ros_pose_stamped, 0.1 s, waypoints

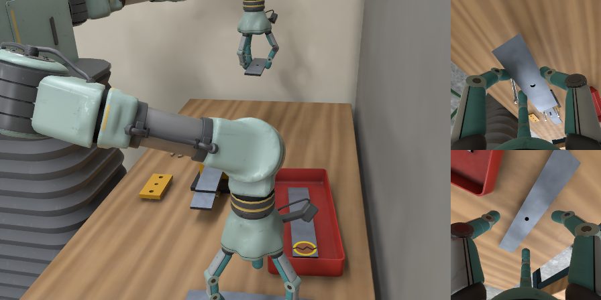R 612 -328 889, -1 4 -100, 6 -100 -4, 96, tips 0 -56 146, 48 28 147, -48 28 147. L 503 404 1040, 1 0 -100, 100 0 1, 49, tips 0 34 148, 27 -20 145, -22 -20 144. Base. Camera 698 -824 1368, -21 87 -44, 98 21 -4
right_pose: {position: {x: 0.6124, y: -0.3282, z: 0.8893}, orientation: {x: -0.999, y: -0.030, z: 0.004, w: 0.018}}
right_gripper: {position: 0.0956}
right_thumb: {thumb_x: 0.0000, thumb_y: -0.0560, thumb_z: 0.1462}
right_index: {index_x: 0.0481, index_y: 0.0280, index_z: 0.1468}
right_middle: {middle_x: -0.0482, middle_y: 0.0278, middle_z: 0.1468}
left_pose: {position: {x: 0.5025, y: 0.4041, z: 1.0397}, orientation: {x: 0.708, y: 0.707, z: 0.003, w: 0.005}}
left_gripper: {position: 0.0491}
left_thumb: {thumb_x: 0.0000, thumb_y: 0.0344, thumb_z: 0.1477}
left_index: {index_x: 0.0266, index_y: -0.0198, index_z: 0.1450}
left_middle: {middle_x: -0.0222, middle_y: -0.0202, middle_z: 0.1444}
base: {forward: 0.0000, left: 0.0000, turn_left: 0.000}

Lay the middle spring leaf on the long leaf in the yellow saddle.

right_pose: {position: {x: 0.6124, y: -0.3279, z: 0.8812}, orientation: {x: -0.999, y: -0.024, z: 0.004, w: 0.021}}
right_gripper: {position: 0.0960}
right_thumb: {thumb_x: 0.0000, thumb_y: -0.0563, thumb_z: 0.1462}
right_index: {index_x: 0.0485, index_y: 0.0284, index_z: 0.1466}
right_middle: {middle_x: -0.0485, middle_y: 0.0275, middle_z: 0.1467}
left_pose: {position: {x: 0.5024, y: 0.4041, z: 1.0408}, orientation: {x: 0.708, y: 0.707, z: 0.003, w: 0.006}}
left_gripper: {position: 0.0344}
left_thumb: {thumb_x: 0.0000, thumb_y: 0.0034, thumb_z: 0.1347}
left_index: {index_x: 0.0244, index_y: -0.0018, index_z: 0.1417}
left_middle: {middle_x: -0.0190, middle_y: 0.0019, middle_z: 0.1392}
base: {forward: -0.0002, left: -0.0003, turn_left: 0.000}
